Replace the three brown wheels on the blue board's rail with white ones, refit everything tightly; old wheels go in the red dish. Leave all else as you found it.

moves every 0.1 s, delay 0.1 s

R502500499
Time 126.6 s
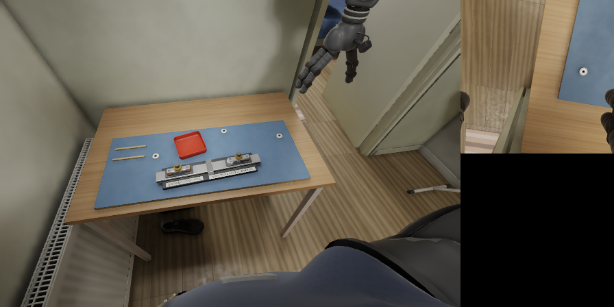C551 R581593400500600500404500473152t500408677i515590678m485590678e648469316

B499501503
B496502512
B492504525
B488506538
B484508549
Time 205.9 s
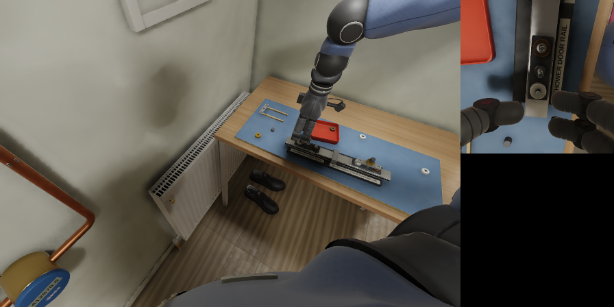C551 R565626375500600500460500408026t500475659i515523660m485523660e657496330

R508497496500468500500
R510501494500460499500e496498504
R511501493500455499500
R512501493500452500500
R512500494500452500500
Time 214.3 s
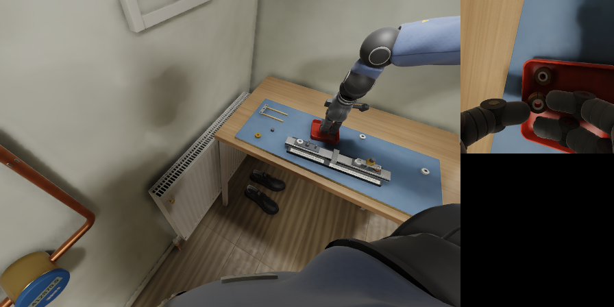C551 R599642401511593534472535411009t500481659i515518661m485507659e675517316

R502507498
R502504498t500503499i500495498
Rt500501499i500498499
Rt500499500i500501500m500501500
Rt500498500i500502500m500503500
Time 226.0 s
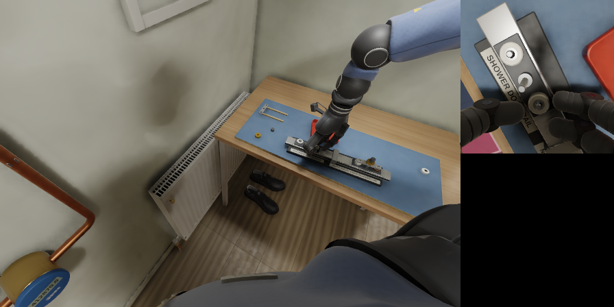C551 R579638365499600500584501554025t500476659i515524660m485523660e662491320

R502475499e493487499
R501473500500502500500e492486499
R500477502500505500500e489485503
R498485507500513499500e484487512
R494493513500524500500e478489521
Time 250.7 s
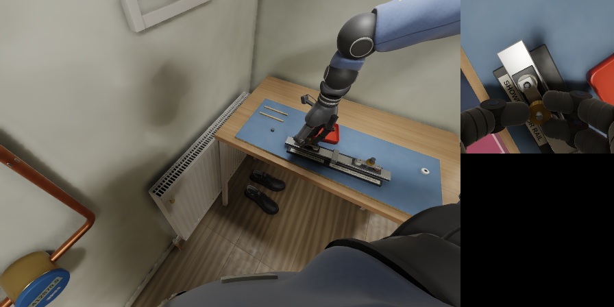C551 R572635370500600500593500537011t500481658i515514659m485515659e658493327

R502501501500550500500e493502511
R502501500500550500500i500495498
R502501500500550500500
R502501500500550500500e493504511
R503501500500550500500
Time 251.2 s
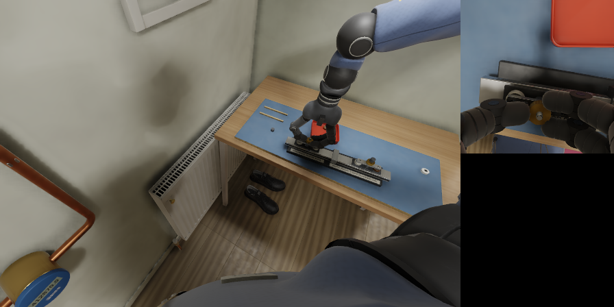C551 R572635371500600500580500440011t500482658i515514659m485515659e659496327

R503501500500550500500
R503501500500549500500
R503501499500549500500e494503510
R503501499500550500500
R503501499500550500500
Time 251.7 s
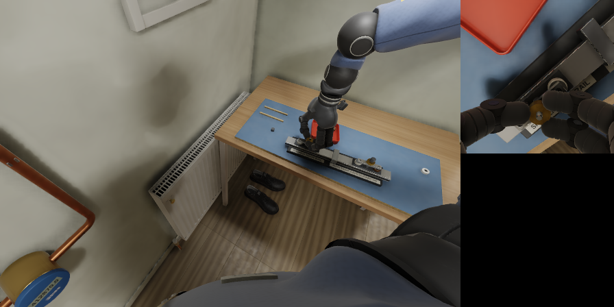C551 R572635371500600500502500400011t500482658i515514659m485515659e661499326

R502501499500550500500
R502501498500551500500e494502510
R502501498500550500500
R503501498500549500500
R502501498500548500500
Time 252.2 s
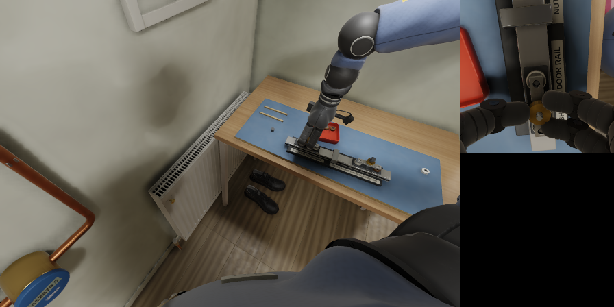C551 R573635371500600499428500431011t500482658i515514659m485515659e662501326

R502501498500548500500e493502511
R502501498500547500500
R501501498500547500500
R501501498500548500500
R501501498500548500500
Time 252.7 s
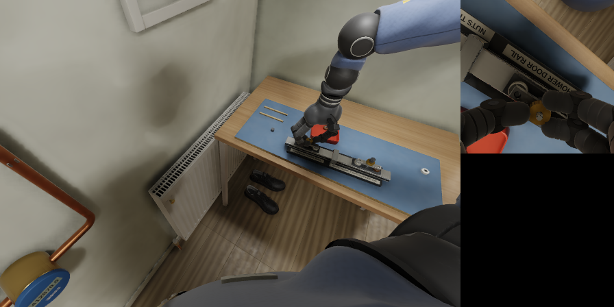C551 R573635370500600499402500520011t500482658i515514659m485515659e663503326

R501501498500547500500e494502510
R501501498500547500500
R501501499500547500500
R500501499500547500500
R500501499500548500500e491500512
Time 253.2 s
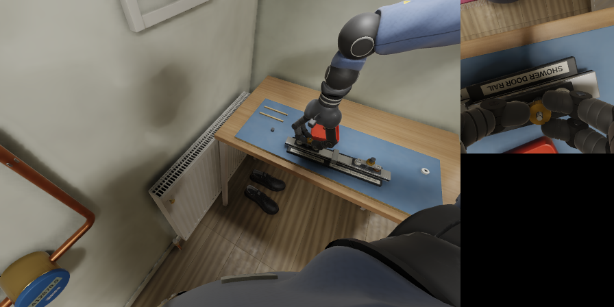C551 R572635370500600499452501588011t500482658i515514659m485515659e664505326

R500501499500546500500t500506497i500496498m500494497
R501501499500540500500t500502499i500499499m500498499
R501501499500531500500t500499500i500501500m500501500
R501501500500518500500t500498500i500502500m500502500
Rt500497500i500503500m500503500
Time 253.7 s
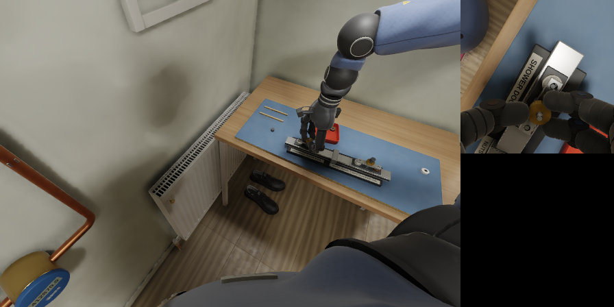C551 R572635370500600499505501600014t500480658i515516659m485517659e664506327

R502501499501501500500t500496500i500504500m500504500
Rt500494500i500508500m500507500
Rt500496500m500505500
Ri500504501
R501500500500497500500
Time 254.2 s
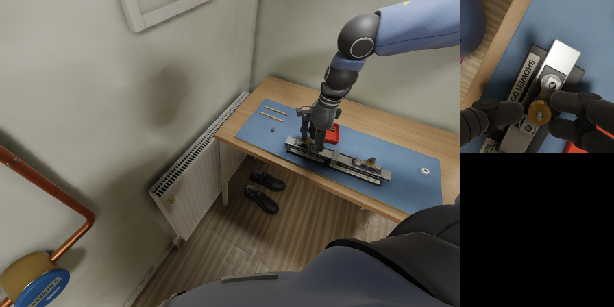C551 R572635370500600500506500600027t500474658i515523659m485524660e665506326

R501500500500487500500
R502500499500475500500
R502500499500463500500e491496510
R502500499500456500500
R502501500500453500500
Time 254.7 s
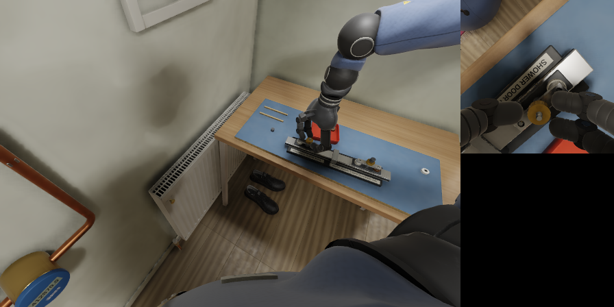C551 R572635370500600500457500590027t500474658i515524660m485524660e664506326

R502500500500452500500
R502500500500452500500e490493510
R502500500500452500500
R502501500500452500500
R502501500500452500500
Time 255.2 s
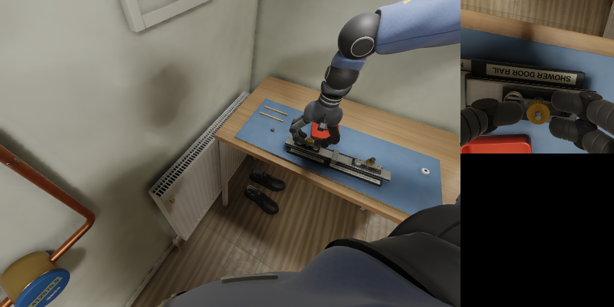C551 R572635370500600500401500514027t500474658i515524660m485524660e663503326

R502500500500452500500e489494511
R502500500500452500500
R502500500500452500500
R501500500500452500500
R500500500500452500500e489492511
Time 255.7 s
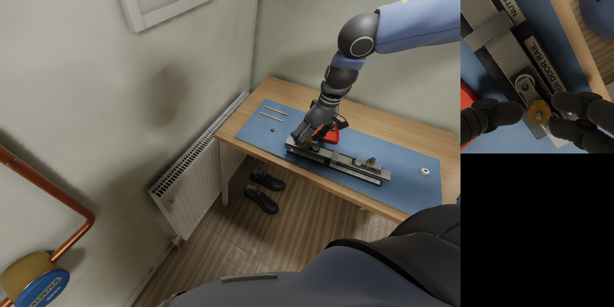C551 R572635371500600500426500432027t500474658i515524660m485524660e662501326

R501500500500452500500
R502501499500452500500
R501500499500452500500
R501500499500452500500e489494511
R501500500500451501500
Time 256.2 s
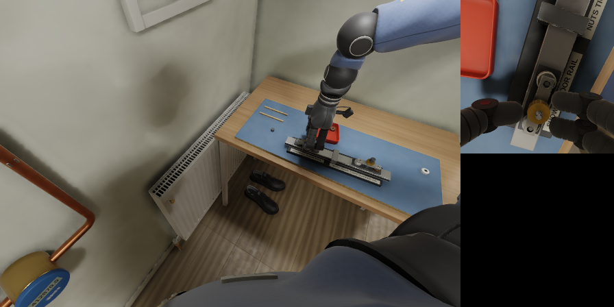C551 R572635371500600499497499400027t500474658i515524660m485524660e661499327

R501501499500452501500
R501500499500452500500
R500500499501452500500
R501500499500452500500e488493511
R502500498500452500500
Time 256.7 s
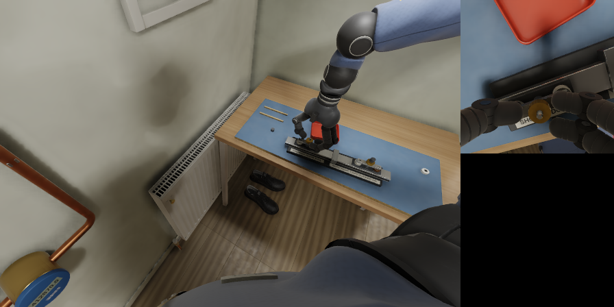C551 R572635371500600499576500435027t500474658i515524660m485524660e660496327

R501500498500452500500
R501500499500452501500
R501500499500453501500e489495510
R502501498500452500500
R502501498500452500500
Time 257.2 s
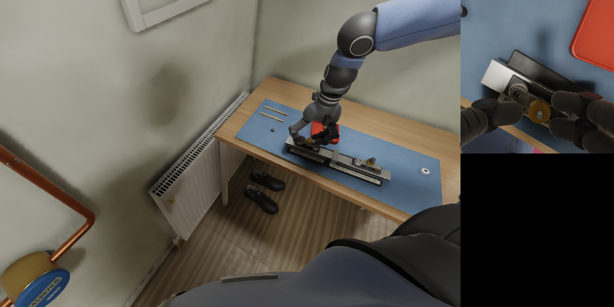C551 R572635370500600499598500517027t500474658i515524660m485524660e658494327

R502500499500452500500e488493510
R502499499500452501500
R502500499500455501500t500507501i500495500m500496501
R502500499501462500500
R502501499501473500500t500506500i500495500m500495500
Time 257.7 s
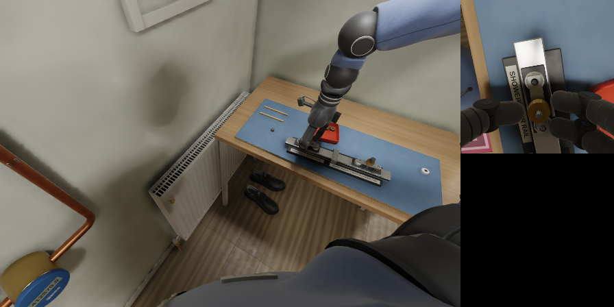C551 R572634370500600500550500587019t500479659i515520660m485521660e657491326

R502500499500487500500t500504500i500495500m500495500
Rt500498500i500495500m500495500
Ri500495500m500495500
R502501499500500500500i500495500m500498500
Rt500504498i500499499m500498499
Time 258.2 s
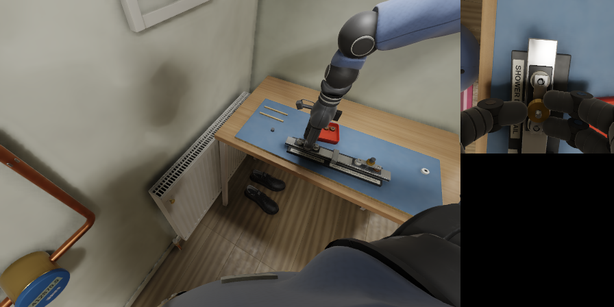C551 R572634370500600500543500590015t500478659i515514661m485516661e657491326

Rt500508496i500496497m500496497
R502501499500505500500t500511495i500493496m500493496
R502501499500516500500i500493496
R501500499500528500500t500509496i500492496m500492496e493503511
R501500500500539500500
R502500500500545500500m500491496
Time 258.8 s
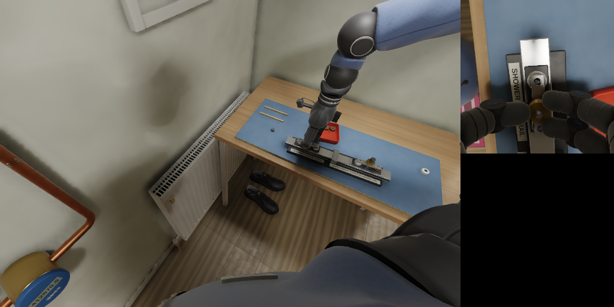C551 R572634370500600499574501568010t500482658i515514660m485515660e658492326

R502500500501547500500
R502500500501548500500
R502500500500548500500e494503511
R502500500500549500500
R502501500500548500500
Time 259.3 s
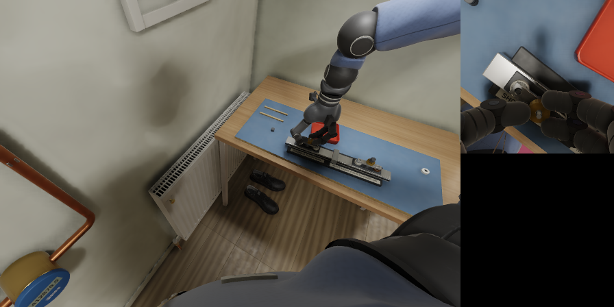C551 R572634371500600499600500495010t500482658i515514660m485515660e659495327

R502501500500548500500
R502500500500548500500
R502500500500548500500e494503510
R502501500500548500500
R502500499500548500500
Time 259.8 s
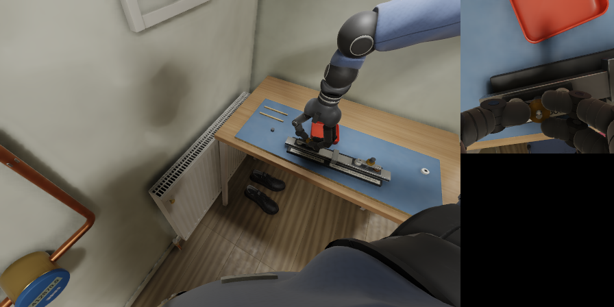C551 R572634371500600499560500420010t500482658i515514660m485515660e661498326

R502500499500548499500
R502501499500548499500e492501512
R502501499500548500500
R502500499500548500500
R502500499500548500500
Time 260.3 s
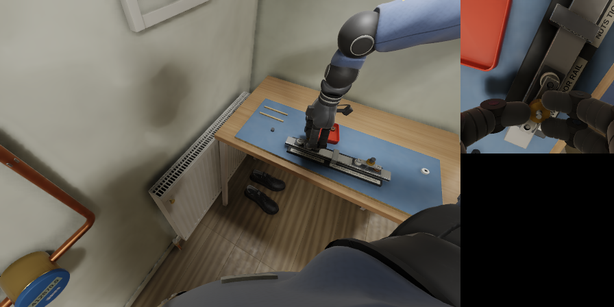C551 R572634371500600500467499406010t500482658i515514660m485515660e662500326

R502501499500548500500
R502501499500549500500e493502511
R502500499500549500500
R502501499500548500500
R502501499500548500500
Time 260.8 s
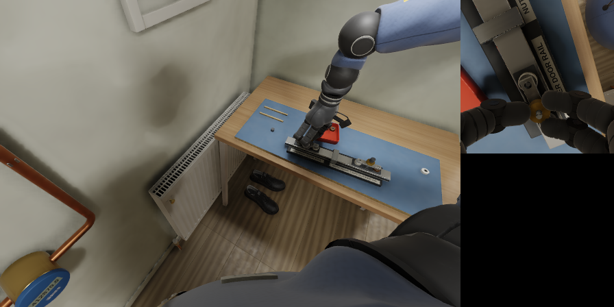C551 R573635371500600500409500458010t500482658i515514660m485515660e663502326

R502500499500548500500e493500510
R502500499500548501500
R502501499500548501500
R501501499499548500500
R501500499499548500500e491499512
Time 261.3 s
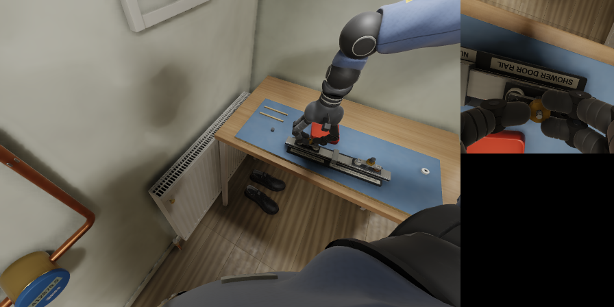C551 R573635370500600500410500544010t500482658i515514660m485515660e664504326

R501500499500548500500
R501501499500547500500
R501501499500548500500
R501500499500544501500t500504498i500496498m500496498e493500509
R501500499500537501500t500501500i500500501m500499500
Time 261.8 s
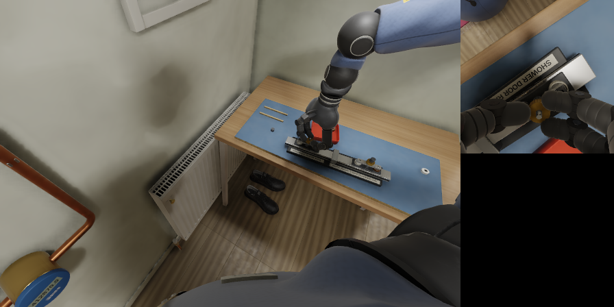C551 R572635370500600499477501597010t500482658i515514660m485515660e665505326

R502501499500524500500t500498500i500502500m500501500
R502501499500511500500t500497500i500503500m500503500
Rt500496499i500504499m500504499
Rt500493501i500509500m500508500
Rt500496500i500509500m500507500
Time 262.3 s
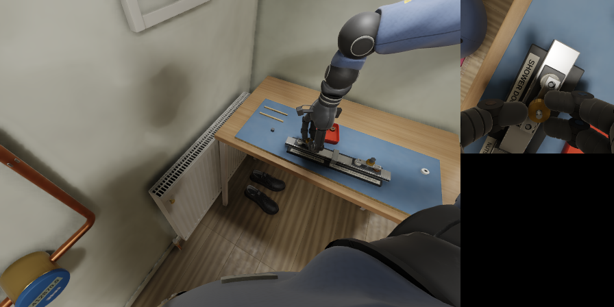C551 R572635370500600499506501600018t500477658i515518660m485519660e665506326

Rm500504500
R501500500501495500500i500502500
R501500500501484500500
R502500499500471500500i500499500e490496511
R502501499500460500500
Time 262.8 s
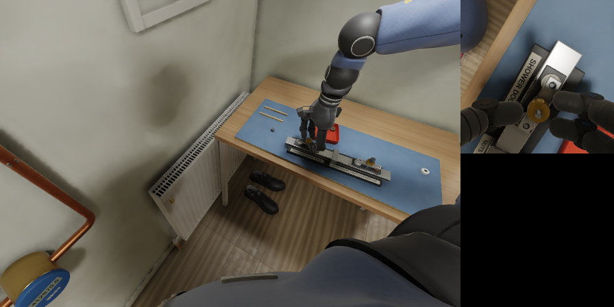C551 R572635370500600500484500599028t500474658i515525660m485524660e665506326

R503501499500454500500
R502500500500452500500
R502500500500452500500e490493510
R502501500500452500500
R502501500500452500500
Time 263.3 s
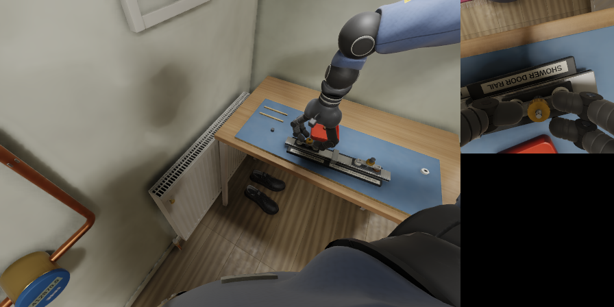C551 R573635370500600500419500559028t500474658i515524660m485524660e664505326

R502500500500452500500e488492511
R502500500500452500500
R502501500500452500500
R501500500500452500500
R501500499500453500500e489494511
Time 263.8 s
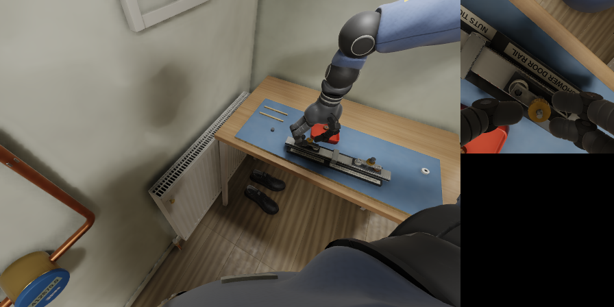C551 R573635371500600499406500466028t500474658i515524660m485524660e663501326

R501500500500452501500
R501501500500452501500
R501501500500452500500
R501501499501452500500
R501500499501452500500e488493511
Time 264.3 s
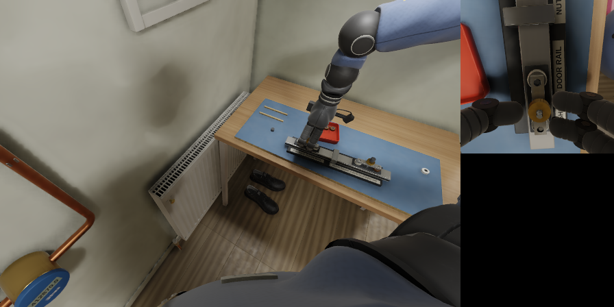C551 R572634371500600499459499409028t500474658i515524660m485524660e661499326

R501500499500452500500
R501500499500452500500
R501501499500453500500e488493511
R501501499500452500500
R501501499500452500500
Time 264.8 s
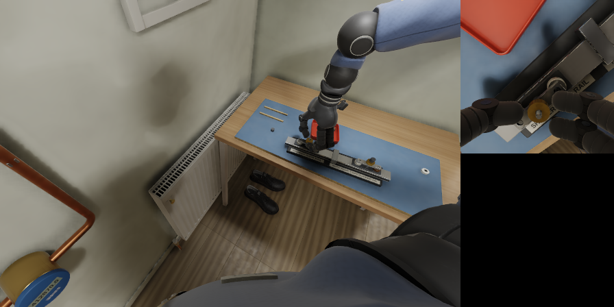C551 R572635371500600499553499415028t500474658i515524660m485524660e660497327

R501500499500452501500
R501500499500452501500e489494510
R501500499500452500500
R501501498500453500500
R501500498500452500500e489494510
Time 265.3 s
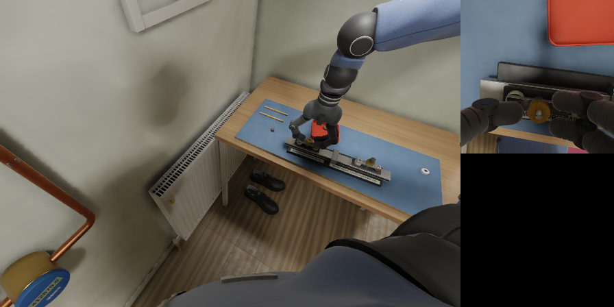C551 R572635371500600499598500478028t500474658i515524660m485524660e658494327

R502500498500452500500
R503501498500453501500
R502501499500452501500
R502500499501452500500i500499500m500499500
R502500499501457500500t500505501i500495500m500495500e488494511
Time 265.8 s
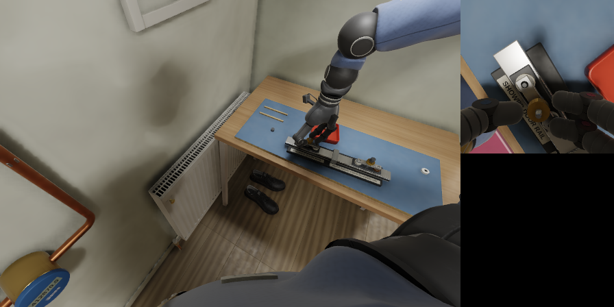C551 R572635370500600499579501562027t500474658i515524660m485524660e657492326

R502500499500465500500
R502501499500477500500i500495500m500495500
R502501499500490500500t500503500i500495500m500495500
Rt500498500i500495500m500495500
Ri500495500m500495500
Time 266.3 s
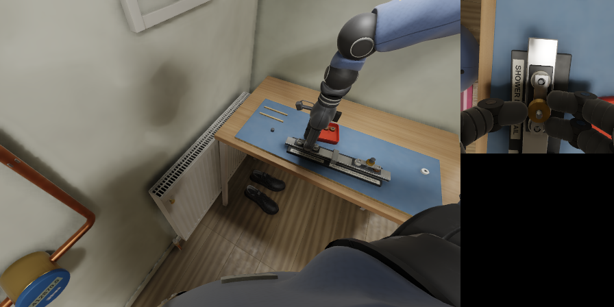C551 R572635370500600500544500590016t500479659i515518660m485517660e657492326

Rt500500499i500499500m500499500
R501500499500508500500t500503499i500499499m500499499
R501500499500519500500t500505498i500498498m500498498
R501500499500531500500t500505498i500497498m500497498
R501501500500542500500e494504511
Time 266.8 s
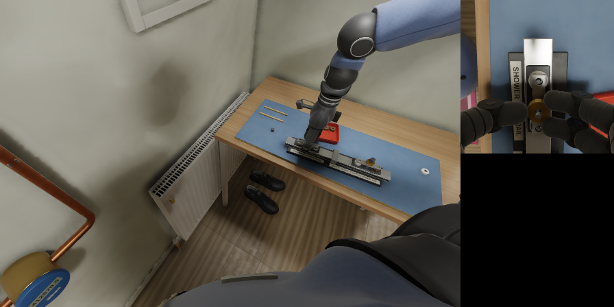C551 R572635370500600499565500576013t500480658i515516660m485516660e657492327

R501500500500547500500t500504498i500496498m500495498
R501500500500548500500
R501500500500548500500
R501500500500548500500t500504499
R502500500501548500500
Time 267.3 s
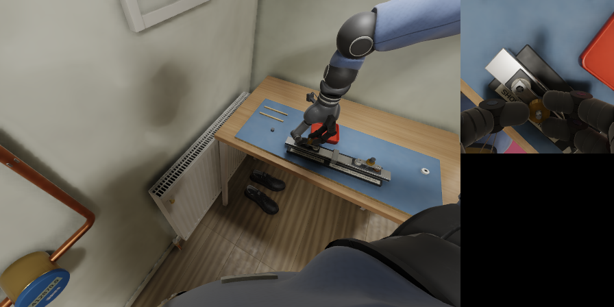C551 R572635370500600499600500507012t500480658i515515660m485515660e658494327

R502500500501549500500e494504510
R502500500500549500500
R502501500500548500500
R502500500500548500500
R502500500500547500500e493502511
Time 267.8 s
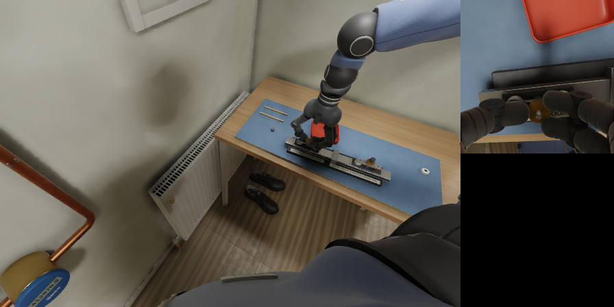C551 R572635371500600500562500421012t500481658i515515660m485515660e660497326

R502501500500548500500
R502501499500548500500
R502500499500549500500
R502500499500548500500e492501510
R502500499500548500500
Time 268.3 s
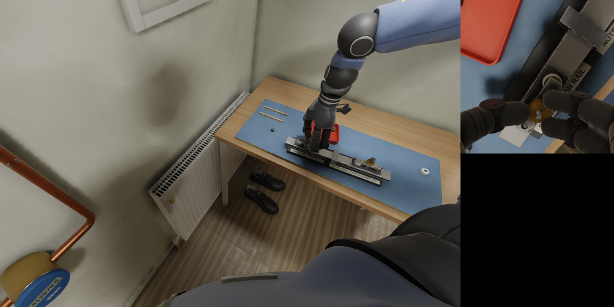C551 R572635371500600500487500401012t500481658i515515660m485515660e662500326

R503500499500548500500
R503501499499548500500
R502501499499548500500e492501512
R502500499500548500500
R502500499500548500500
